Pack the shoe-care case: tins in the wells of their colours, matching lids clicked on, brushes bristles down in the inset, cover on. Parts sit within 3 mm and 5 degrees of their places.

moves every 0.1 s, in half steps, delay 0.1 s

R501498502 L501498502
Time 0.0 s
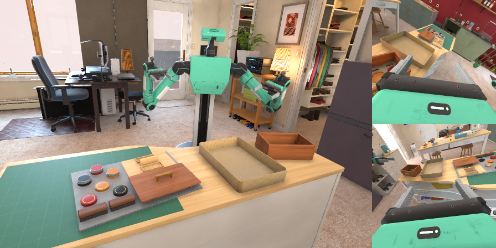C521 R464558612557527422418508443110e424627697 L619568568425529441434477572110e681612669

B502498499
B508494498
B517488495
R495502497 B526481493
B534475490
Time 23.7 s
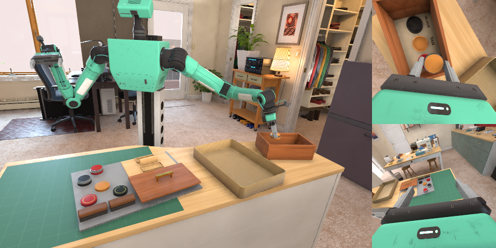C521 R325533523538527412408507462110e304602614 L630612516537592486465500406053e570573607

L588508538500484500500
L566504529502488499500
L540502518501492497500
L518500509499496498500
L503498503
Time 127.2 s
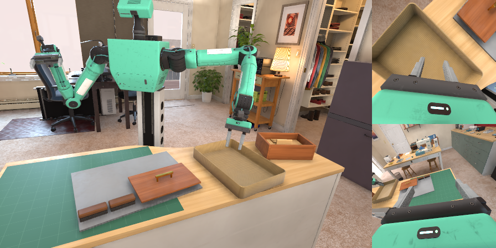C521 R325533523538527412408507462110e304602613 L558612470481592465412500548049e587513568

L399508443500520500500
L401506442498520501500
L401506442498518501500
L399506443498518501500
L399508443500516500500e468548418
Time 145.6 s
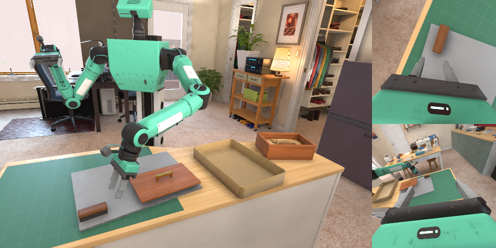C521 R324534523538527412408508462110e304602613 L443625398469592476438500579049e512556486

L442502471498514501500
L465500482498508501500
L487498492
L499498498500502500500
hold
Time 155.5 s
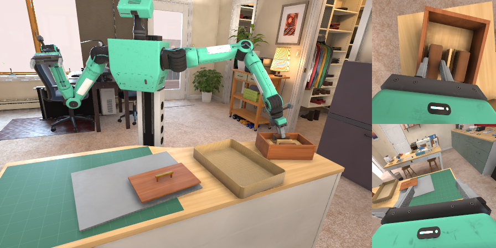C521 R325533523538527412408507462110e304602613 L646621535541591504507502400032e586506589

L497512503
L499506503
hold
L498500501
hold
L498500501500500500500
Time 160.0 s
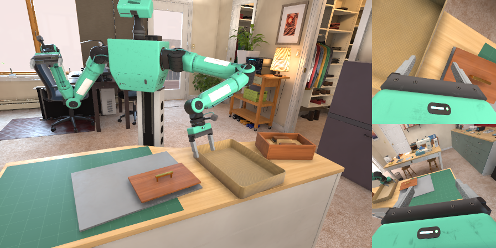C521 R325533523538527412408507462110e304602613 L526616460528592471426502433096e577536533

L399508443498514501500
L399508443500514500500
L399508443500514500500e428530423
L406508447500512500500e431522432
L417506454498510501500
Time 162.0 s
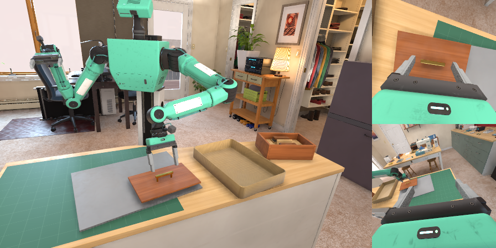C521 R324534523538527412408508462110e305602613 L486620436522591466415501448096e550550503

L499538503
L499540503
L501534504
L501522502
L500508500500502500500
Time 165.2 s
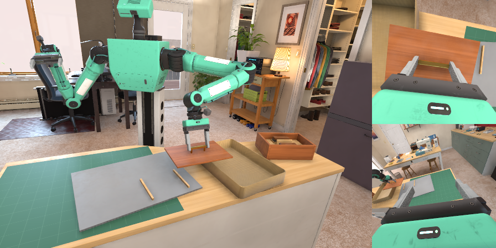C521 R325533523538527412408507462110e305602613 L522608460516592463408501461079e580532539

L597480565500510500500
L597480563500510500500
L597480565502510499500
L595480563501508497500e504450602
L595480563499508498500e498452602
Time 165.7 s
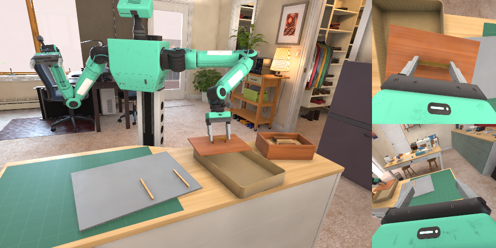C521 R325533523538527412408507462110e305602613 L548604477512592462404501471079e587516569

L597480563500510500500
L599480564500510500500
L595486565499508498500
L597490563499508498500
L597496565500508500500e480464559
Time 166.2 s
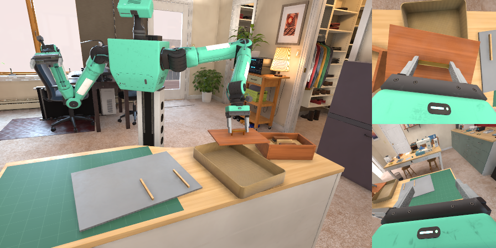C521 R325533523538527412408507462110e305602613 L573600493509592461402501479079e585503593

L599502564500508500500e483482550
L597506563499508498500e486494547
L597510563499506498500e489508544
L597514565501506497500e492522545
L597514565499506498500
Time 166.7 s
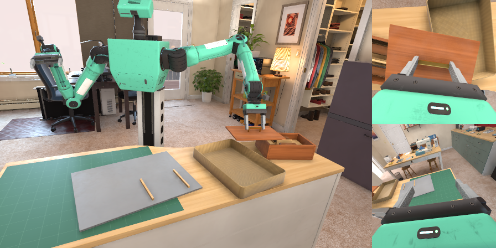C521 R325533523538527412408507462110e304602613 L598601510506592461401501486079e581498606

L597514565499506498500
L597514563499506498500
L588512557502506499500
L578510552502506499500
L559506539e499538515
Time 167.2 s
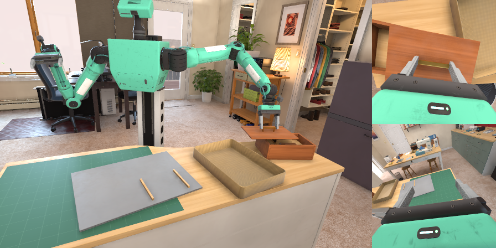C521 R325533523538527412408507462110e304602613 L621606524504592460400501491079e579509616

L536502526499502498500e499530511
L515498512e499512504
Le500500500
L498496501
hold
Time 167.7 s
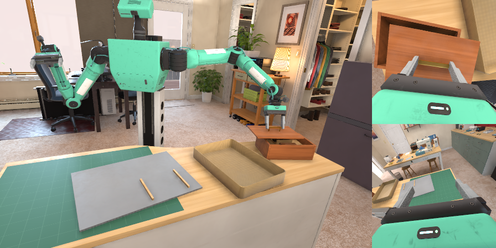C521 R325533523538527412408507462110e304602613 L632608532504592461400501493079e579515618

hold
hold
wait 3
L497494503
hold
hold
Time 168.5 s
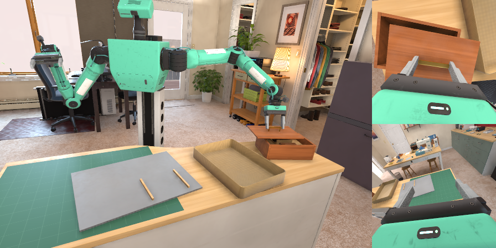C521 R325533523538527412408507462110e304602613 L632608532504592461400501493079e579515618

L496494501
hold
hold
L514496491501502502500
L534496480
L553498470503500503500
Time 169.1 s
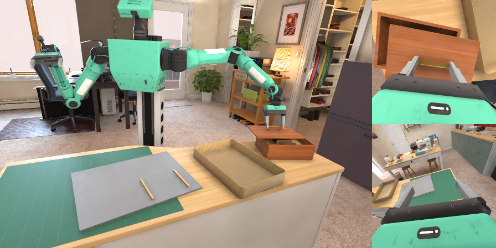C521 R325533523538527412408507462110e304602613 L632608531503592461400501494079e579515617

L560500465
L551498470503500501500
L532496481
L515502493502500499500
L502510499
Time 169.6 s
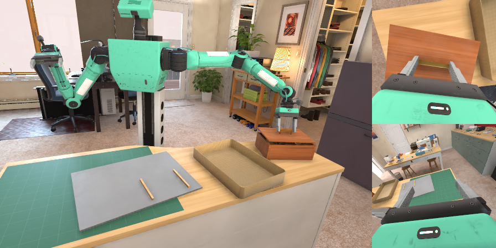C521 R325533523538527412408507462110e304602613 L645609524501593463400498494079e584521604

L502508499
L504502499
L502500499495500497500
L498504501492500496500
L495506504492500496500
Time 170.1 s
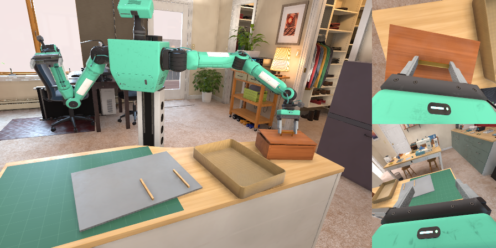C521 R325533523538527412408507462110e304602613 L646611523501593463400499494079e585522602

L495504504495500497500
L497502505
L497502503500500500520
hold
hold
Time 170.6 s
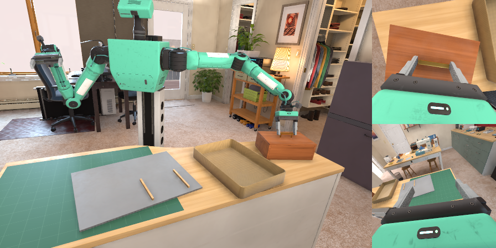C521 R325533523538527412408507462110e304602613 L646613523503591460400501494094e584523604

hold
hold
L499498503
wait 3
L499480503499500498503
L499458503500500500510e496490514
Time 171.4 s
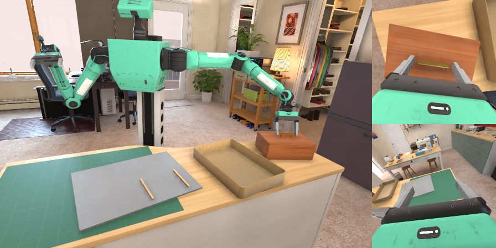C521 R325533523538527412408507462110e304602613 L646613524503592460400501494099e584523604

L493428504
L481408506
L453410518
L427428526
L417444530
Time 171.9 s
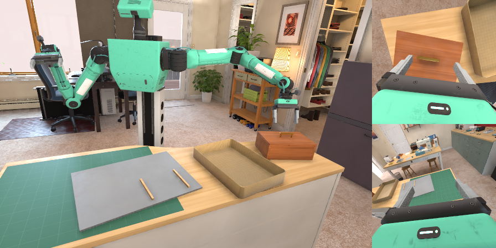C521 R325533523538527412408507462110e304602613 L640595526503592460400501494109e582515612

L423456528e467460559
L441470520
L462482513
L481490506
hold
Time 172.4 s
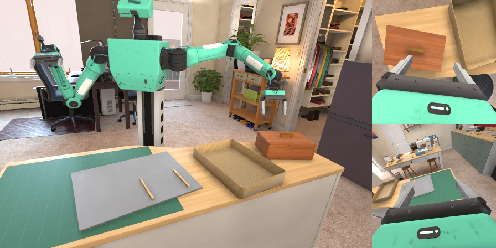C521 R325533523538527412408507462110e305602613 L625586530503592460400501494109e574504624

hold
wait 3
L498500501
hold
hold
hold
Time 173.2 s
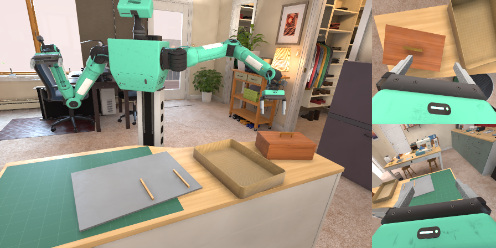C521 R325533523538527412408507462110e305602613 L624586531503592460400501494109e574504625

hold
hold
hold
hold
hold
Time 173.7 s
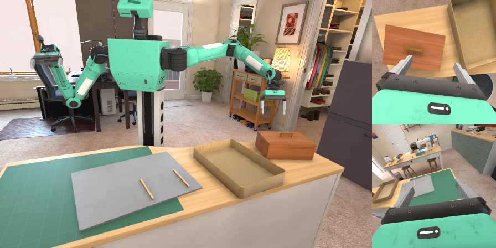C521 R325533523538527412408507462110e305602613 L624586531503592460400501494109e574504625

hold
hold
hold
hold
hold
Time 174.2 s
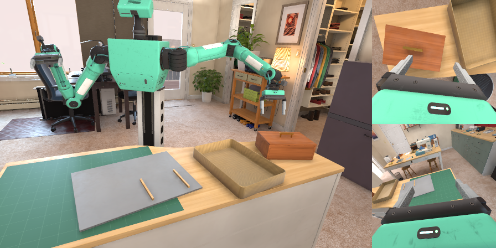C521 R325533523538527412408507462110e305602613 L624586531503592460400501494109e574504625

done
